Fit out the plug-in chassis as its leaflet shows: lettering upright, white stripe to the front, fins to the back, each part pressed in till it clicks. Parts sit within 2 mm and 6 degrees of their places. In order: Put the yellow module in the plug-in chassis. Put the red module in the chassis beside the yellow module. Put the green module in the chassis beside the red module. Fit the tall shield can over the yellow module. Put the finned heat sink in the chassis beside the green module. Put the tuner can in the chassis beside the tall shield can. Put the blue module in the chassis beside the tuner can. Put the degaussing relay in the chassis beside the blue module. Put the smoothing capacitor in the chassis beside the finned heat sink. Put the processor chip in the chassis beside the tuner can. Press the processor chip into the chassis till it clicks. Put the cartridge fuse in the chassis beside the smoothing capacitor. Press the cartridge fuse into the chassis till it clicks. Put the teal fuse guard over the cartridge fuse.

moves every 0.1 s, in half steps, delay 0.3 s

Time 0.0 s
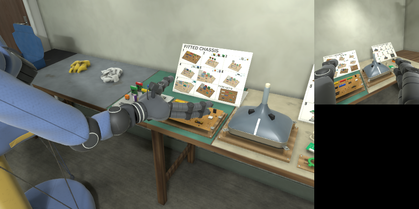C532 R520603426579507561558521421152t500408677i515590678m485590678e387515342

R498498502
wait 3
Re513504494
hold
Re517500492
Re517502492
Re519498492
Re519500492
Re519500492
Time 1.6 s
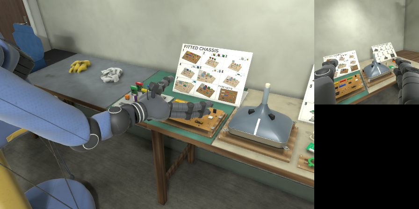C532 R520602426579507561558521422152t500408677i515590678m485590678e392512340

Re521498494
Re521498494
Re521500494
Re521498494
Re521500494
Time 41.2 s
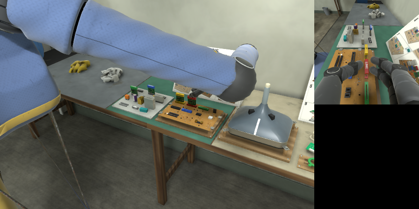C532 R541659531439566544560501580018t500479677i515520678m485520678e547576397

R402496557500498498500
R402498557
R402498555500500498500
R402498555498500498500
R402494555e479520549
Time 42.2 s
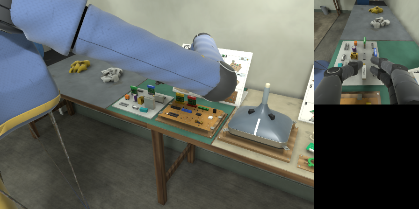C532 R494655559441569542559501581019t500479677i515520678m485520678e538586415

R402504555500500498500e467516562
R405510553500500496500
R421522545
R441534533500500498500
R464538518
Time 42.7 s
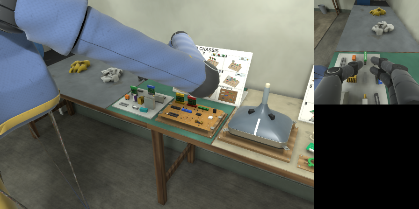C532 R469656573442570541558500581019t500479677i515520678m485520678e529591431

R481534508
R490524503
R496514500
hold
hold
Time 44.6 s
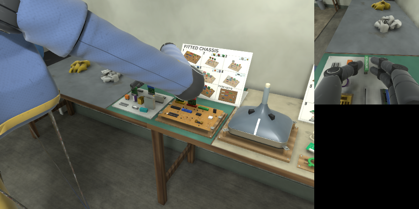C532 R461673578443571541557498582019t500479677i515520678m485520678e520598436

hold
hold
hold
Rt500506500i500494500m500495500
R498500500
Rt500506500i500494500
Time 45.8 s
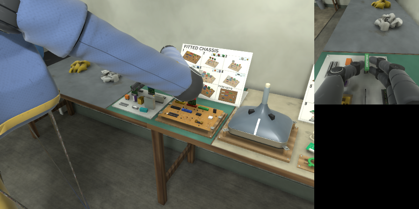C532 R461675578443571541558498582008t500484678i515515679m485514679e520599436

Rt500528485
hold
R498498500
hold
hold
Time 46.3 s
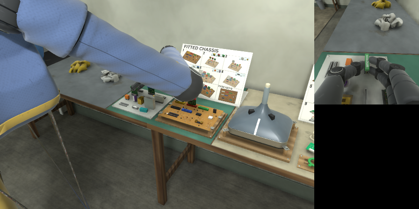C532 R460675578443571541558499582004t500486676i515514678m485513677e519599436

R498492500
R498480500
R500464500e513482505
R500448498e519476504
R509434491
R528424481
R551422468500500502500
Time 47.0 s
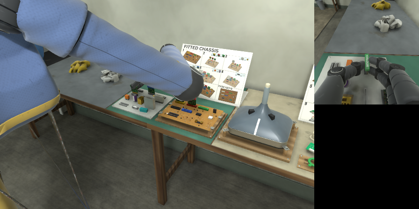C532 R461670579444571541558498582003t500487676i515514678m485512677e522596436

R568436458
R581456449
R590474445498498502500e541468449
R592488443e538470447
R592494443500500502500e534474448
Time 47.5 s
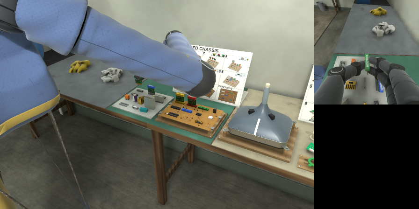C532 R473653571444571542558498581003t500487676i515514678m485512677e532589426

R590498443500500502500
R592498443500500502500
R594498443
R592498443498500502500
R592498443
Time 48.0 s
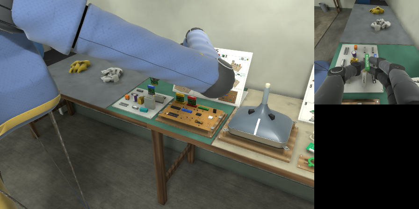C532 R497651556442570542558499581003t500487676i515514678m485512677e541583411

R592498443500500502500
R594498443e520470467
R592498443e521466475
R592496443e520466484
R592498441498500502500e515470488
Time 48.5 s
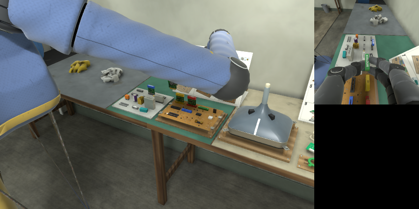C532 R522651541441569542558500581003t500487676i515514678m485512677e546577400

R590506443e514470496
R589518448e517458504
R575534453500500500500e514468515
R554546466e505488526
R528552479
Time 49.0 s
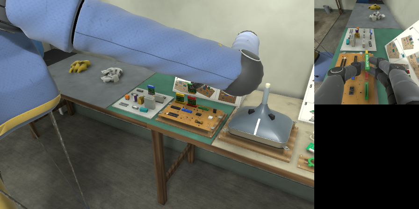C532 R547652527440568542558501581003t500487676i515514678m485512677e551568395

R509540493
R500530498
R498518500
R496508500
hold
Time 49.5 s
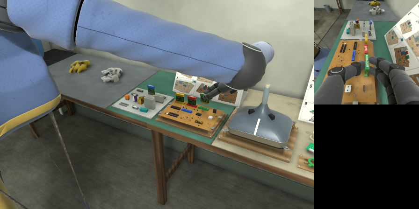C532 R558664520439568542558502581003t500487676i515514678m485512677e550568398

hold
hold
hold
hold
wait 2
R498496498
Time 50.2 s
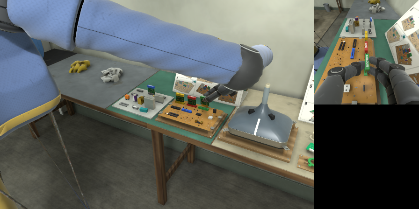C532 R558666520440568542558501581003t500487676i515514678m485512677e550568399

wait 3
R490500501494502499500t500525487i500476489
R484504502487506495500
R484502504487504493500
R490502503
R492506503500500500500
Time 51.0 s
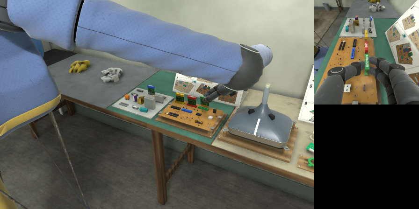C532 R557667521442571540560505579004t500487676i515514678m485512677e550569399

R492514503503500506500
R498514498505500509500
R504514496507500511500
hold
R498508496
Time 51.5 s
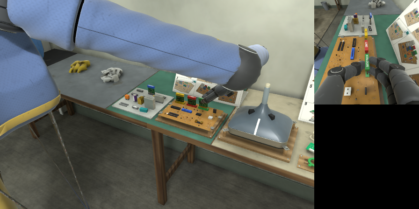C532 R556669521440569540560506580003t500487676i515514678m485512677e549570401

hold
hold
R494512499
R494518499
R494522499
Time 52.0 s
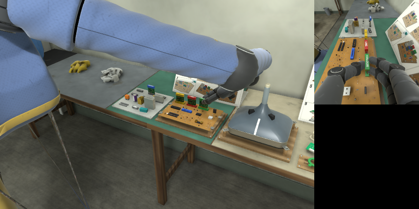C532 R557669521438567542560506580003t500487676i515514678m485512677e549571402

R496520498t500526486i500478490
R496522496
R494520497
R494512497
R496504496
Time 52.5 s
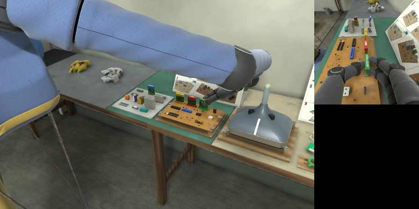C532 R557670521438566542560506580003t500487676i515514678m485512676e548571404

hold
R494504497
hold
hold
R496500498t500520490i500482493m500486494
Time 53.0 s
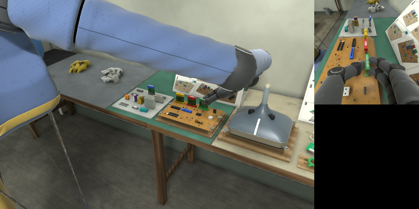C532 R557670521438567542560506580003t500488676i515514678m485512677e548571403

R496498498500500500500t500507497i500494498m500495498
R496498498t500499500i500501500m500501500
Rt500498500i500502500m500502500
Rt500497500i500503500m500503500
R496496498t500497500i500503500m500503500
hold
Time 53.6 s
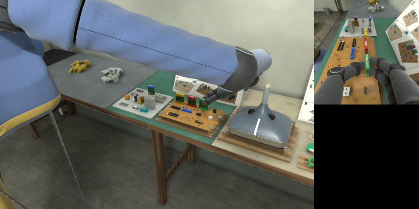C532 R557670521438566542560506580006t500486676i515516678m485513677e548571402

Rt500497500
Rm500502500
R496496498m500502501
Rt500498501
hold
hold
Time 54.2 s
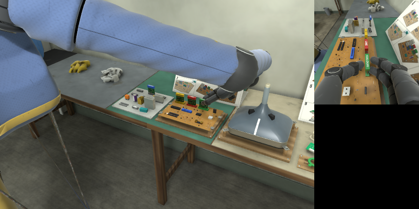C532 R557670521438567542560506580015t500481676i515519678m485518678e548571402

R496486500t500493500i500507500m500507500
R496472500
R496452498
R490442499498500498500
R461446510493498489500
R426458523488498479500e508486479
R399474530485498474500e505492489
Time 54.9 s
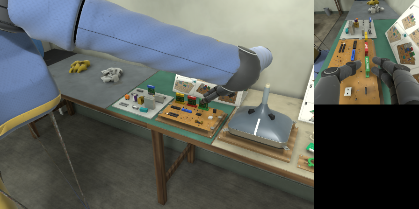C532 R557664520438567542560506580030t500473677i515525679m485525678e550569398

R389486531485498472500e501496508
R385494533483496472500
R387494533483496472500
R385494535483498472500
R387494533483498472500e493480583
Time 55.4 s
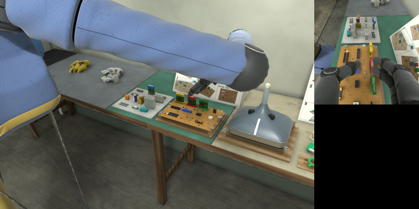C532 R535657526453582532560503580030t500473677i515526679m485525678e551567397

R385494533483496472500e494460605
R385494533481496472500e492440622
R385498531481496472500e480434641
R389502533481496472500e469420652
R404518527483496476500e459420650
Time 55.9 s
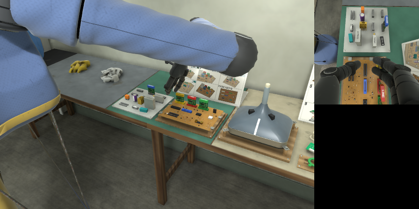C532 R504657536478596516558500581030t500473677i515526679m485525678e549560420

R428530520486498479500e452436630
R455534509488498483500e458472589
R474528505493498489500e468500554
R488522501495500494500
R496514500498500496500
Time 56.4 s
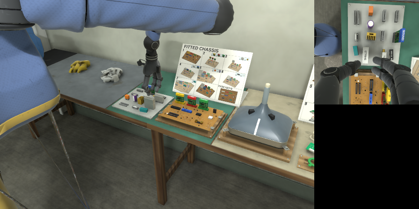C532 R484662541497600503556500583030t500473677i515526679m485525678e539543453

hold
R496500500
hold
hold
hold
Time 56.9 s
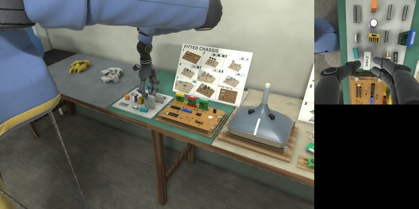C532 R483666542501600500556500583030t500473677i515526679m485525678e536545457

hold
hold
hold
hold
R498498500
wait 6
R496508500
R494518503
R496524502
R498522502
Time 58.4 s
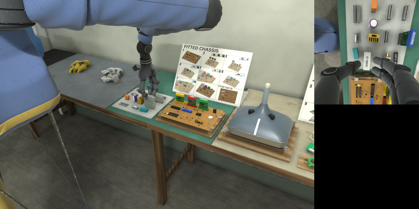C532 R482667542501600500556500583030t500473677i515526679m485525678e536545457

R498516500
R498508500
R498502498
hold
R496498500
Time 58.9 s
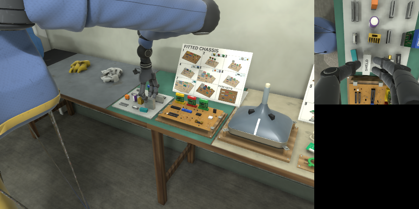C532 R482672542501600500556500583030t500473677i515526679m485525678e534549458

hold
hold
hold
R498498498t500505500i500494500m500495500
R498500498
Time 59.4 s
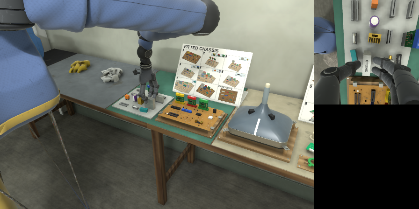C532 R482673542501600500556500583030t500473677i515526679m485525678e534549458

Rt500505500i500494500m500495500
R498500500t500505500i500494500m500495500
Rt500505500i500495500m500495500
R496496500t500505498i500495498m500497499
R496486500t500514494i500488495m500490496
R498474500500496500500t500522490i500482492m500484493
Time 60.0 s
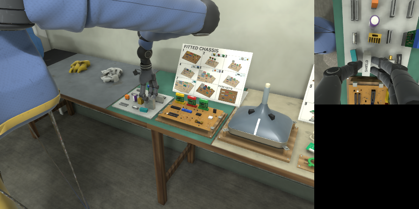C532 R482673542501600500556500583018t500479677i515519679m485520679e534549458

R500460500500470500500t500519492i500485494m500485494e508464503
R502450500500442500500t500519492i500484494m500485494e509448507
R506446499498426500500e509442507
R512448499498420500500e510444503
R518450500498418502500e512444499
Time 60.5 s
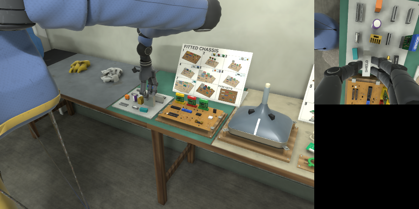C532 R482666542501600500538499593016t500480676i515518678m485519678e536542458

R522450499498418502500
R528452501498420500500
R530458499498420500500
R536464498498418500500e507450495
R540468499500418502500e509446491
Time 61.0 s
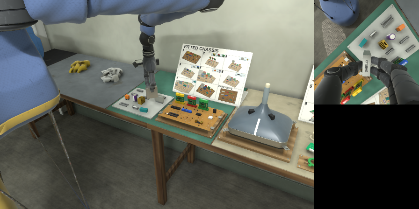C532 R488654542500600500466500594016t500480676i515518678m485519678e539527458

R546476501500420502500
R548484499500420502500
R550492498498418500500
R550494500500418500500e504468496
R548496501500418502500e502466498
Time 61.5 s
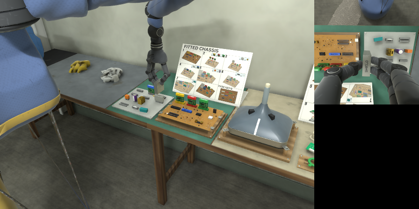C532 R499647542499600499412500547016t500480676i515518678m485519678e541515455

R550496498500418502500e500470498
R548496499500418502500e500472498
R550500498500418500500e498474500
R552496500502420500500e496470502
R546504499500422502500e493478509
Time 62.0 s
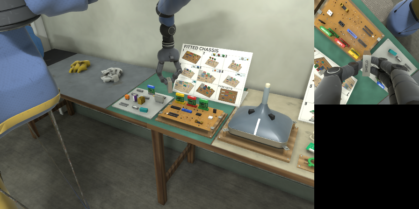C532 R515647542498600498406498467016t500480676i515518678m485519678e542506454

R536510500500430502500
R524516499502442502500e498510504
R512516499502464500500e506528495
R502510500502484500500e506530495
Re502522500
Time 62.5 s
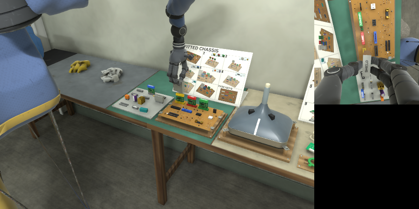C532 R524650542498600497439497421016t500480676i515518678m485519678e540501456

R498498498500498498500
hold
R496498500
hold
hold
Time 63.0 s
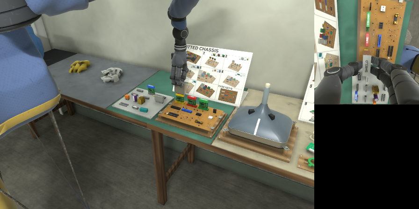C532 R525651542499600497446497416016t500480676i515518678m485519678e541504455

hold
R496500502500502500500
R494506503500504502500
R494514503
R496524500
R496532500
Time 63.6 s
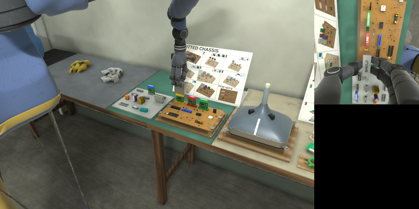C532 R525652542498600497445497417016t500480676i515518678m485519678e541505455

R496536498
R498536498
R496534498
R496524500
R496516500
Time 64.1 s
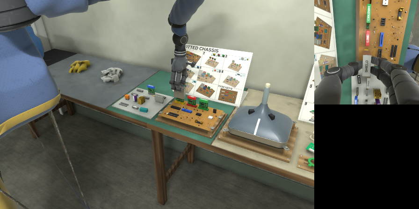C532 R525661542498600497445496417016t500480676i515518678m485519678e541512457

R498512500
R498512498
R498510500
R496510500
R496504500
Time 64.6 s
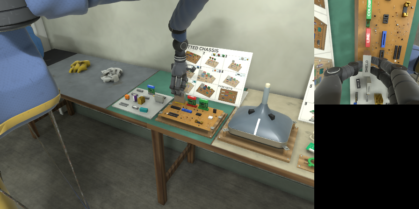C532 R525666542498600497444497417016t500480676i515518678m485519678e540516457

hold
hold
R496508500
R496514500
R496520498
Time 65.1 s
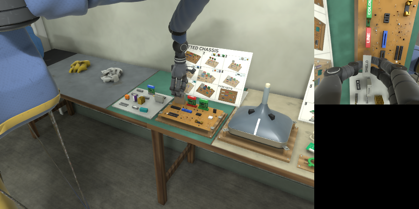C532 R525668542498600498444497417016t500481676i515518678m485519678e540517458

R496526498t500520492i500482494m500483494
R496524498t500521491i500482493
R496522498500500500500t500522490i500480492m500481493
R496512498t500523490
R496502498i500479492m500480493
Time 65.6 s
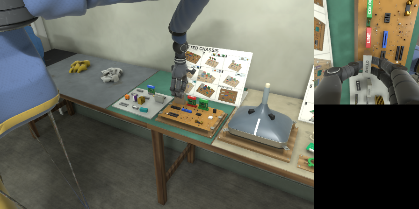C532 R525668542498600498444497417015t500481675i515519678m485519677e539518458

R496494498t500524489i500478492
R496490498
R496488498e501494506
Rt500524489i500479491
R496490500
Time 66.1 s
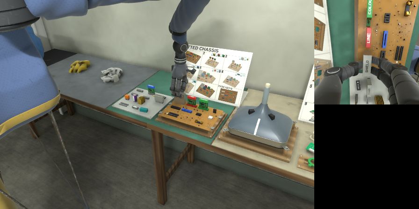C532 R525668542498600498444497417015t500481676i515519678m485519678e540517458

Rt500523490i500481492m500482493
Rt500517493i500486495m500487495
R496494500t500506498i500495499m500495499
R496496500t500499500i500501500m500501500
Rt500498500i500502500m500502500
R496498500t500497499i500503499m500503499
Rt500497499i500504499m500504499
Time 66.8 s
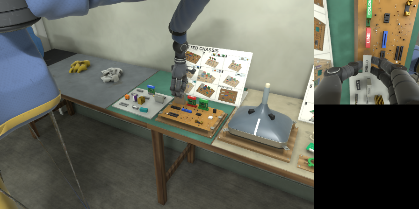C532 R525668542498600498444497417018t500479676i515519679m485520678e540516458

Ri500503500m500503500
R498496500t500496500i500505500m500504500
R498488498t500490501i500510500m500510501
R498476498m500509500
R498460498
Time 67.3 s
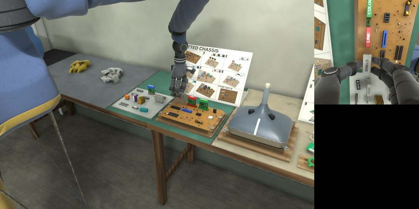C532 R524668542498600498444497417026t500475676i515524678m485524678e540516458

R492450501
R465452508500496500500m500501500
R434462518500492500500t500499500
R408480525500490498500e474488541
R398492528500490498500
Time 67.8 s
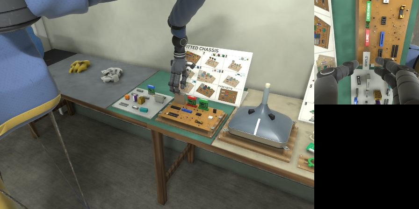C532 R520658543498600498446498416044t500466677i515533678m485533678e541510456

R394496526500490500500
R394498526500490500500
R396504524502490500500
R396514526502490500500e458520553
R402530523502490500500e454526556
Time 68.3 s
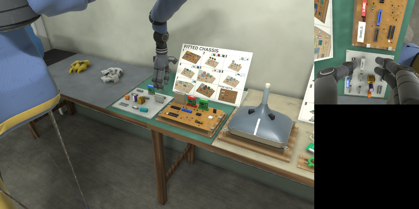C532 R497656550499600498453498412045t500466677i515533678m485533678e533509468

R410544522500490500500
R432550518500492500500
R455552511502494500500
R476542505502496500500
R486532500502496500500
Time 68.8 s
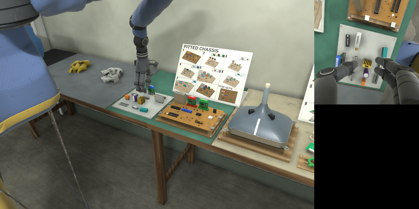C532 R474665556499600499461499408045t500466677i515533678m485533678e521517481

R494518501
R496512500
hold
hold
R498498498
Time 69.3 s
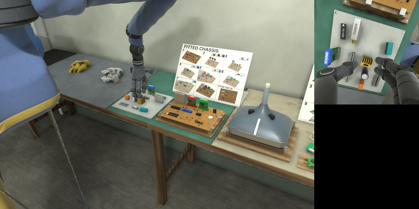C532 R471673556500600500463500407045t500465677i515533678m485533678e518523483

hold
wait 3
R498506500500498498500
R500516498
R498522498500498498500
R498520500
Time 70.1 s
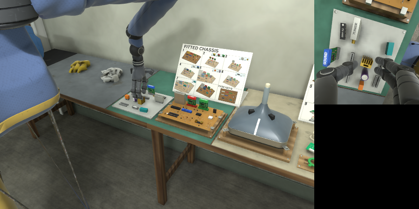C532 R471674556500600500464500407045t500465677i515533678m485533678e518523484

R498514502
R498508500500500500500
hold
R496500498
hold
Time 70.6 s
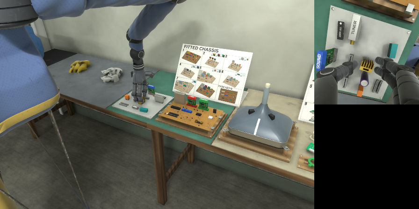C532 R471679556501600500465500406045t500466677i515533678m485533678e517527484

hold
Rt500504500i500496500m500496500
R498498500t500507500i500494500m500494500
Rt500505499i500496499m500496499
Rt500502500i500497500m500498500
R498494500t500504500i500495500m500496500
R500488498i500496501
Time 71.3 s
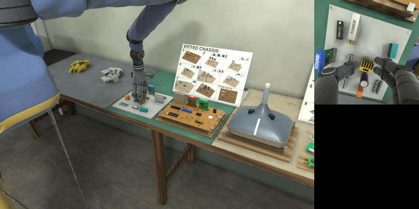C532 R471679556500600500465500406035t500471676i515528678m485528678e517527484

R507484495t500504500i500496500m500496500
R517486492t500504499i500498499m500497499
R525496489t500511496i500493497m500491497
R525504489t500517494i500489496m500486496
R515510492t500515495
